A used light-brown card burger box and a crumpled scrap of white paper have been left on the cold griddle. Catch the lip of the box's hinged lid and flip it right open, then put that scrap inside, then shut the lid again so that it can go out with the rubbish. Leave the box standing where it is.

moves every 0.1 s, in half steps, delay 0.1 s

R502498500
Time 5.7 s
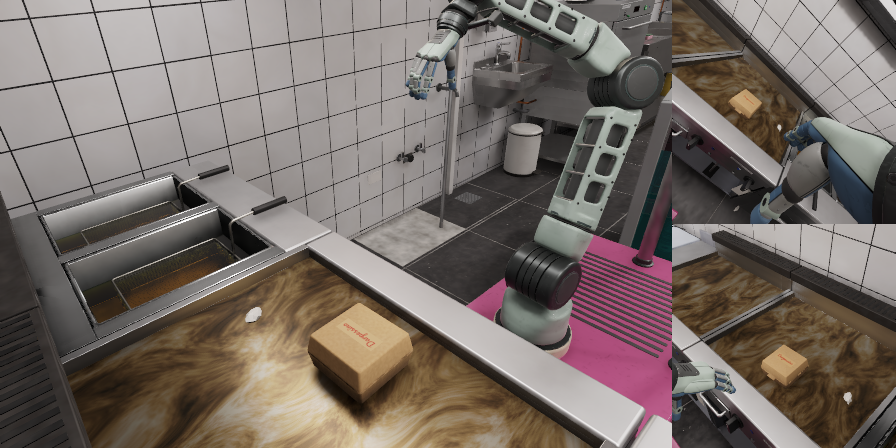C530 R551560486500600500423500436080t513490603i518589604m503590605r489590602l476588586e658566502

Rm500499500
Ri498500500m500484499r500491501l500498501
Ri496500500m500463488r500464495l502480506
Ri496500500m501453468r502447473l505455497
Ri497500500m502465463r502457456l506449473
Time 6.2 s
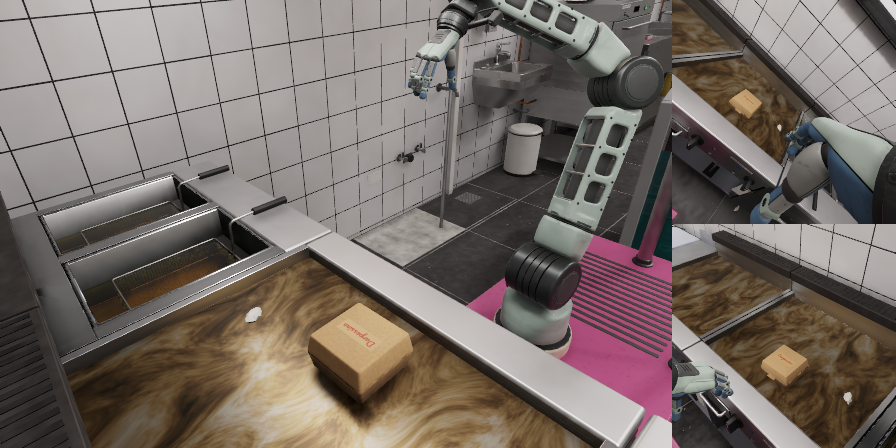C530 R551560486500600500423500436073t513490603i515589604m503561599r489565601l477575591e658566502

Rm501485473l503468461
Rl502490471
Rm500499495l500500486
Rt500501500m500500496r500501496l501501495
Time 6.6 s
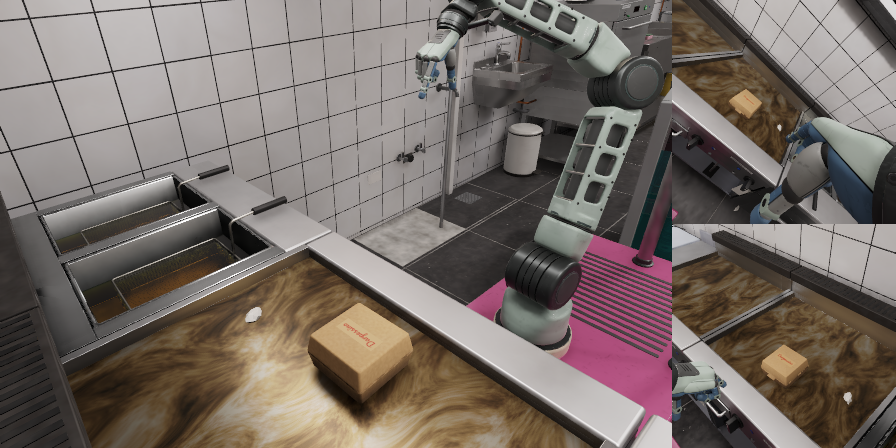C530 R551560486500600500423500436060t513489603i513589604m505537566r491533559l482532554e658566502

R497508490500506500500i500499500r500500498l501500498
R492520475500514500500t500502501i500498501r500500498l500500499
R486534457500522500500r500500499
R479548442500530500500t500503501i500497501
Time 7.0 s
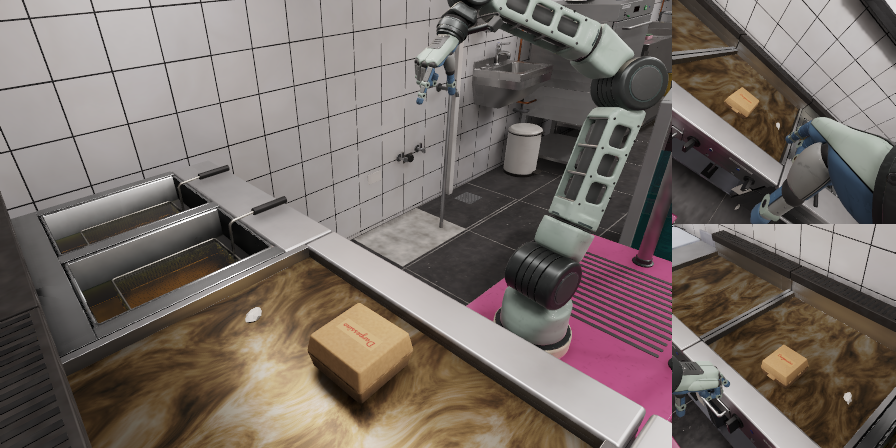C530 R549563483501600500419500442058t513491604i513588604m505537562r491533557l482533551e659566500

R474554432500536502500
R474558430500538502500r500501499
R474558430500536500500t500505501i500495501
R474558428500536500500t500513502i500487502m501500498r500500498l501501498
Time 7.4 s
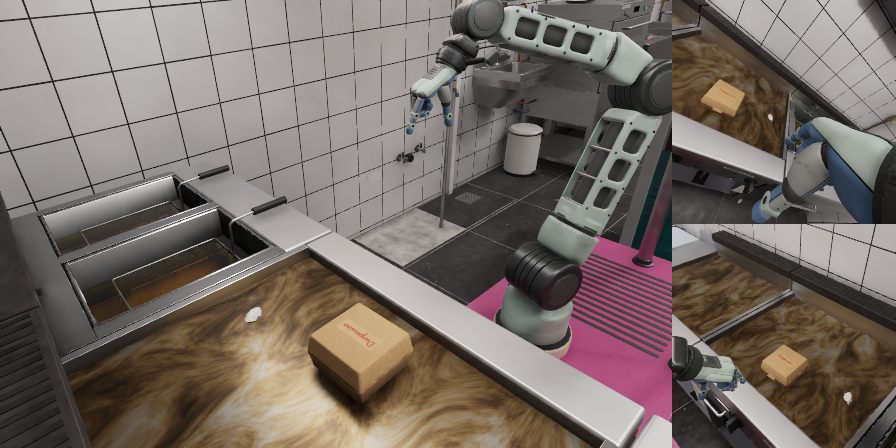C530 R543575468500600500406500465054t513493604i513585605m505537562r491534556l482533550e663565491

R474558430500538500500t500507501i500494501m501500500r500500499l501500500
R474558430500538500500t500520501i500481501m500500499r500500498l500500499
R472558430500538502500t500497499i500503499m500500501r500500501l500500501
R472556430498536502500t500510500i500490500m500500499r500500499l500500499
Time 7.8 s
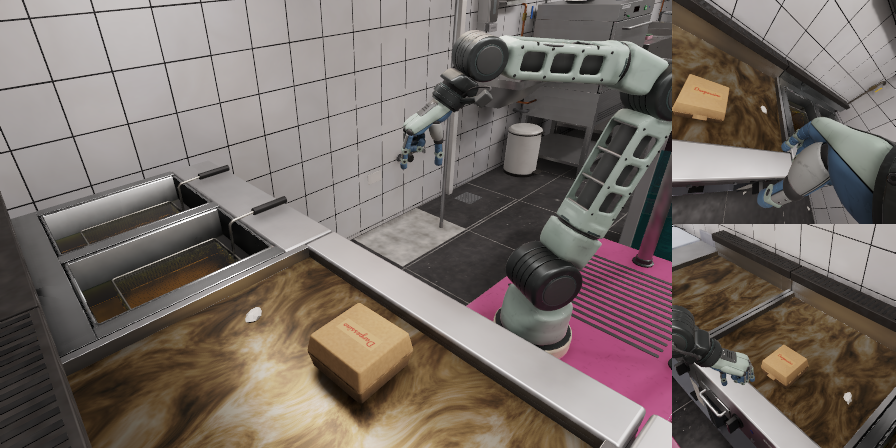C530 R537588453501600500400501493031t513509606i513569607m505537561r491534554l482533549e663563478

R474556430498536500500t500492498i500509498m500500501r500500501l500500501
R474558428500538500500t500505500i500496500m500499500r500500499l501500500
R474558428500538500500t501516498i501485498m500500498r500500498l500501498
R472560428498538500500t500502500i500498500m500500501r500500501l501500500
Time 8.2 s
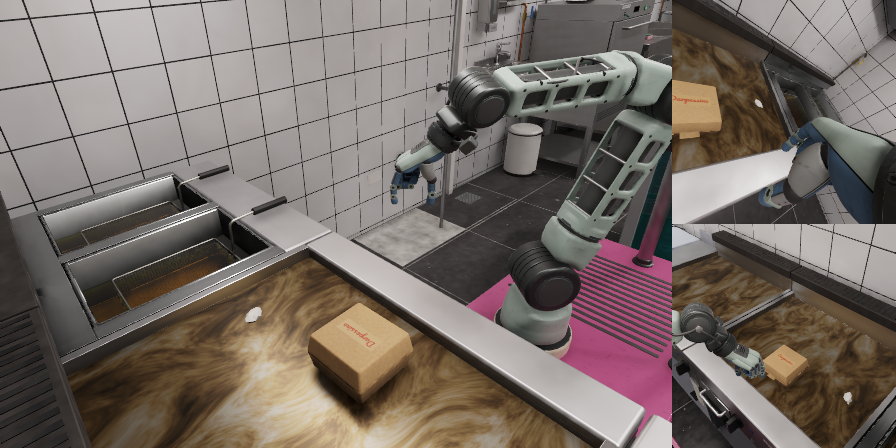C530 R531601437500600500402500521032t513508606i513570607m505536562r492534554l482533550e658561466

R472558430498538500500t501512497i501489497m500500499r500500499l500500499
R474558430500538502500t499495499i499506499m500500502r500500502l500500501
R474556432500538502500t499493499i499506499l500500501
R472558430500538500500t499493501i499508501
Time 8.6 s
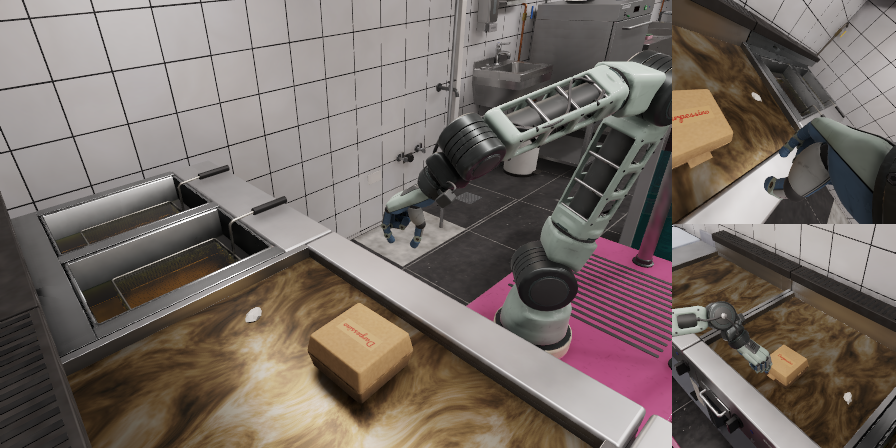C530 R525614422500600500412500547020t513517604i513563605m505537562r492534555l482533549e645557457

R474556432498538500500t500494500i500505500
R476552436498536500500t500499500i501500500
R479544446498528500500t500498500i500501500
R485530463498520500500
